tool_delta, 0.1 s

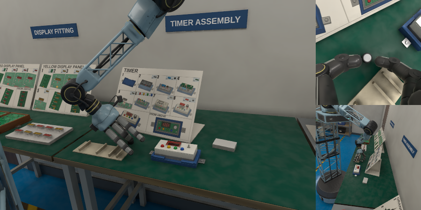R -138 408 767, 61 78 13, 39 -16 -91, 24, tips 0 -25 158, 30 125 157, 0 23 160, -30 125 157. Base. Camera 1216, -2 34 94, 100 5 0

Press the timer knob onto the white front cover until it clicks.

R493498510500500500501t500500501i500500500m500500500r500500500 B500500500
